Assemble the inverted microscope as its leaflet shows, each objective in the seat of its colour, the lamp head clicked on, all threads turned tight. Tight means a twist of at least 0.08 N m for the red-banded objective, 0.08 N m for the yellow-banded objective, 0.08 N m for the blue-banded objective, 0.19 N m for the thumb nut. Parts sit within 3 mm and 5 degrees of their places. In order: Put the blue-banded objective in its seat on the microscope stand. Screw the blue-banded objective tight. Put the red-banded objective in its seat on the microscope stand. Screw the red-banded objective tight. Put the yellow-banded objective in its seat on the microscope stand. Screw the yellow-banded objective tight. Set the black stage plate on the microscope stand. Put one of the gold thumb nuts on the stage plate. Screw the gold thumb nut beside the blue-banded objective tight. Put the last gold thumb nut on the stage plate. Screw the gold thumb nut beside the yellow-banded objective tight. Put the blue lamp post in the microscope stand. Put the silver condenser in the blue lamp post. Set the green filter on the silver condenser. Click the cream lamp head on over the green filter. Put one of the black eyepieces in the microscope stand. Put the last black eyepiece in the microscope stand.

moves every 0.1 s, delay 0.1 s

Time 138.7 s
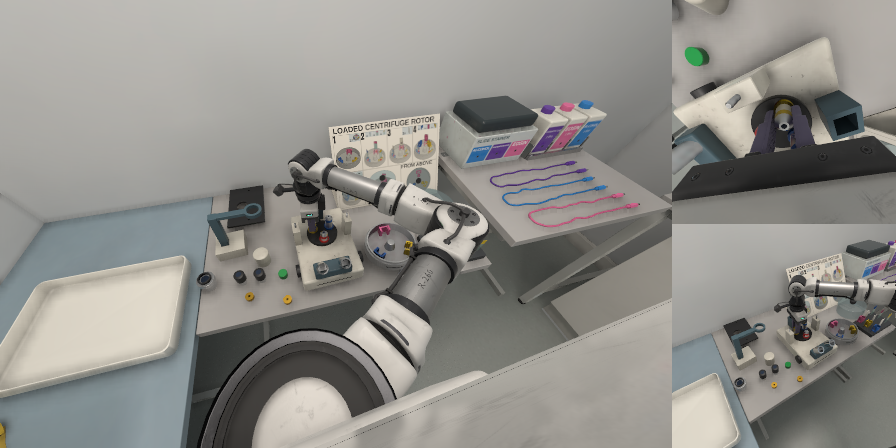C551 R477647373501600500512500599022e550585319 E483550

R501500500500556500500
R501500500500555500500
R501500500500555500500
R501500500500556500500e500511498
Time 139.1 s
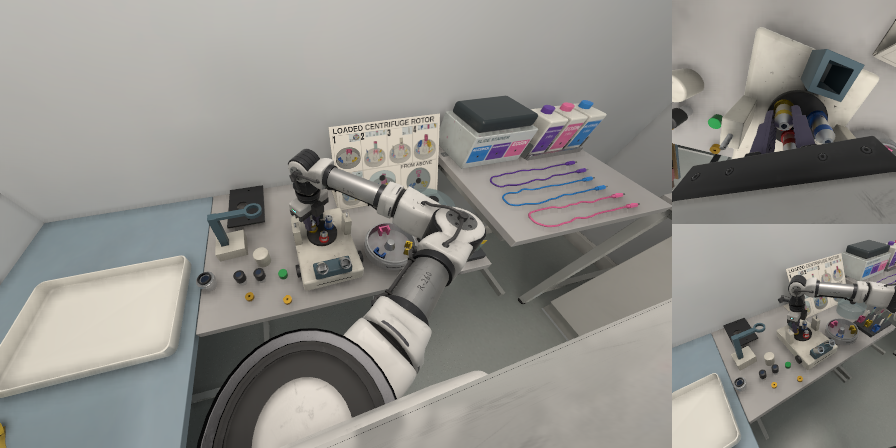C551 R477647373501600500574499567022e550587319 E483550

R501500500500556500500
R501500500500555500500
R501500500500555500500
R501500500500556500500
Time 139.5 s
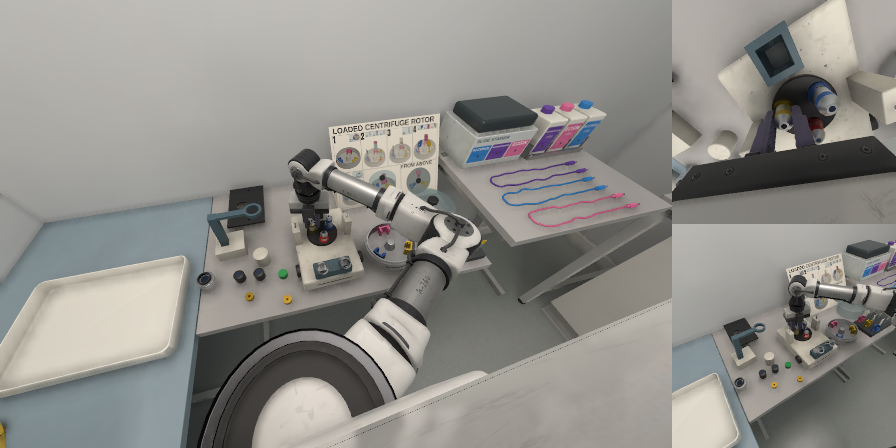C551 R477647373501600500598499480022e550592319 E483550

R501500500500556500500e499511498
R501500500500555500500
R501500500500555500500
R501500500500555500500
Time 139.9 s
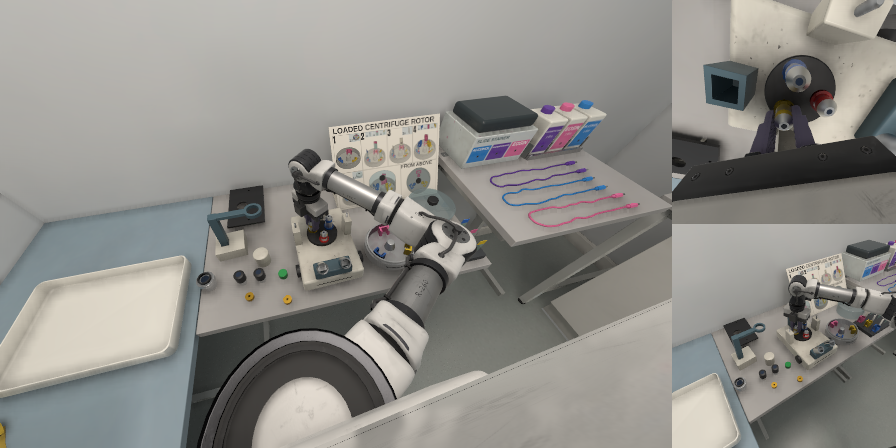C551 R477647373501600500552499414022e549596318 E483550

R501500500500556500500e498512498
R501500500500556500500
R501500500500547500500
R501500500500525500500
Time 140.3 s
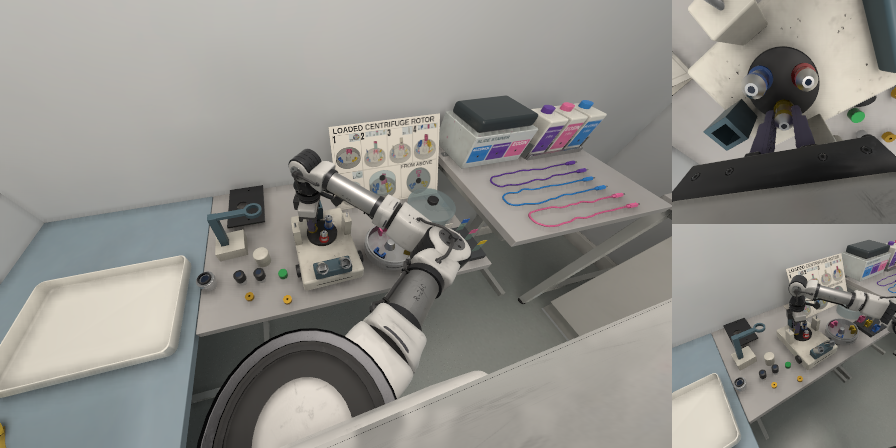C551 R477647373501600500476500403022e548600317 E483550

R501500500500508500500
hold
hold
R500500500500500500500
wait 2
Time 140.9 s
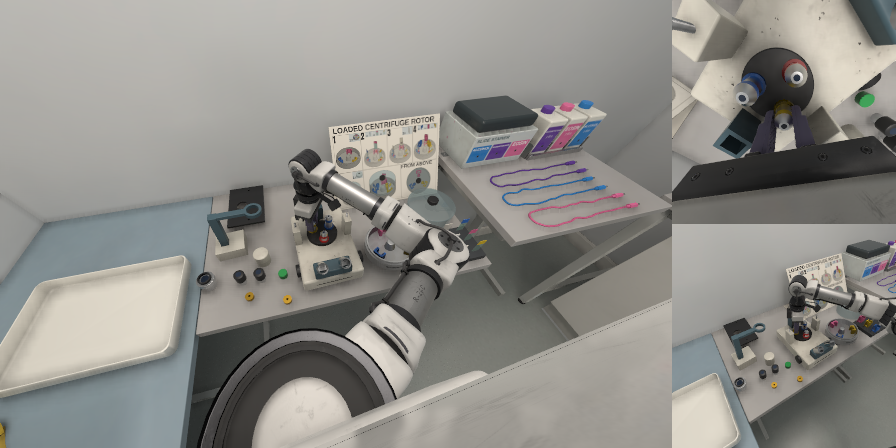C551 R477647373501600500469500405022e548601317 E483550

hold
R500500500500500500500
hold
hold
hold
R500500500500500500510
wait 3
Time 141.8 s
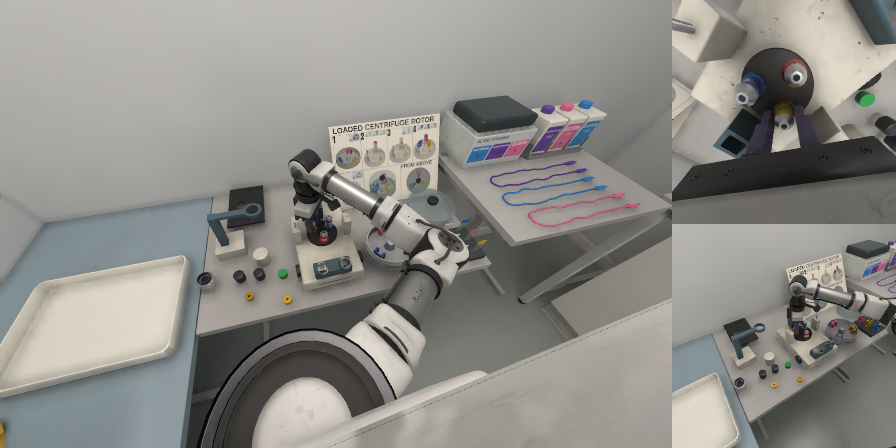C551 R477647373501600500468500405032e548601317 E483550

R500500500500497500500
R500500500500478500500
R500500500500457500500
R500500500500447500500
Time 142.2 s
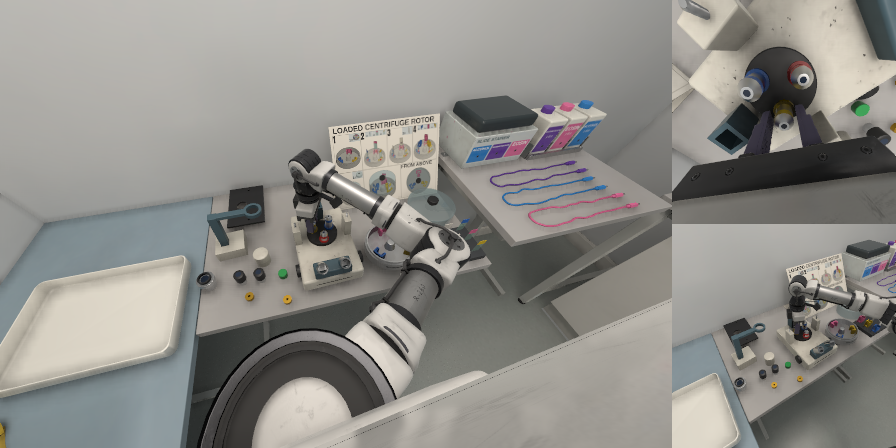C551 R477647373501600500500500400032e548599318 E483550

R501500500500445500500
R500500500500444500500
R500500500500444500500
R500500500500444500500
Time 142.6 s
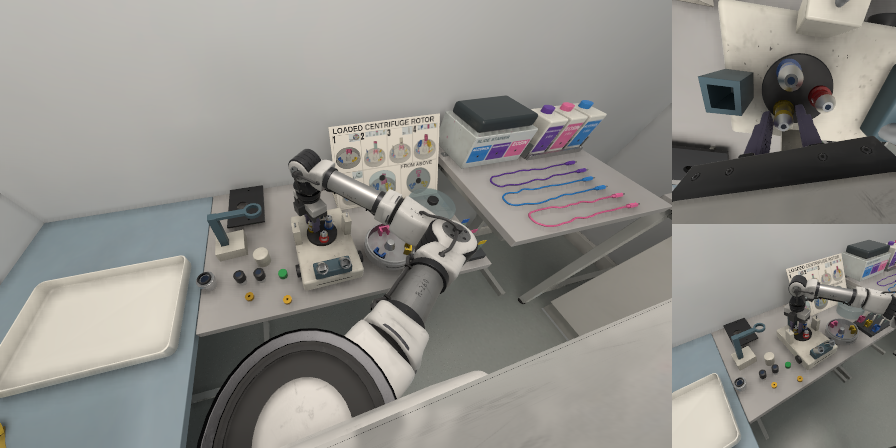C551 R477647373501600500567499425032e549595318 E483550

R500499500500445500500e502494500
R500500500500445500500
R500500500500445500500
R500500500500444500500
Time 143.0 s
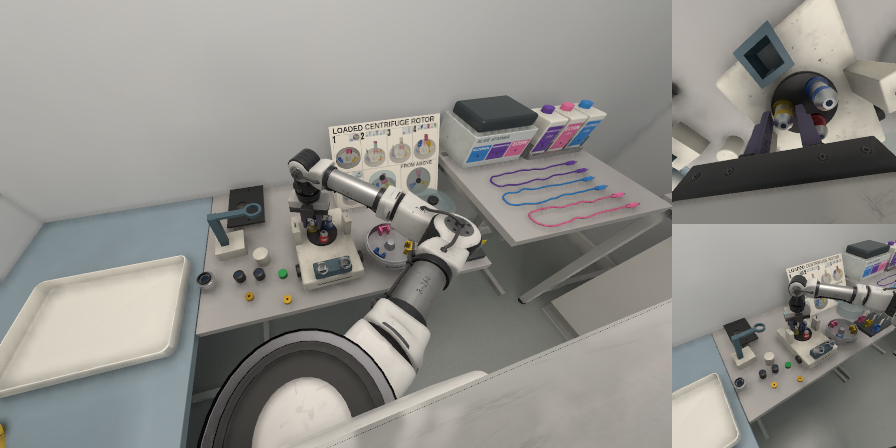C551 R478647373501600500600499509032e550590319 E483550

R500500500500444501500
R500500500500445501500
R500500500500445500500
R499500500500445500500
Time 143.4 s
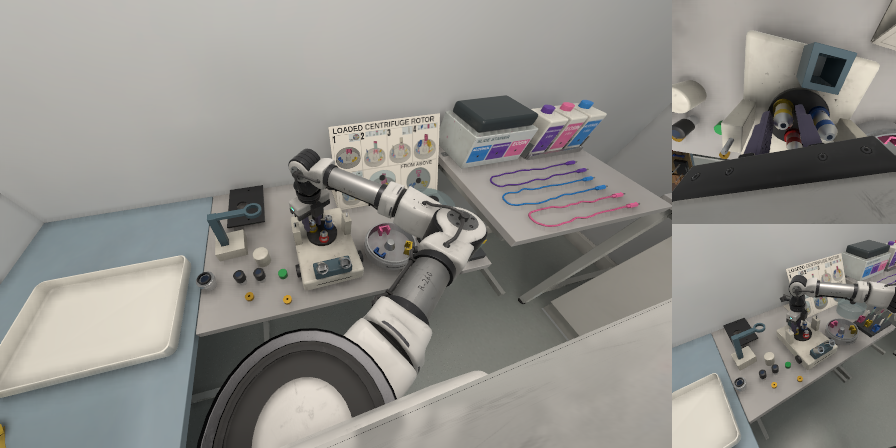C551 R478647373501600500569500572032e550587319 E483550

R500500500500444500500e499497501
R500500500500444500500
R500500500500445500500
R500500500500445500500
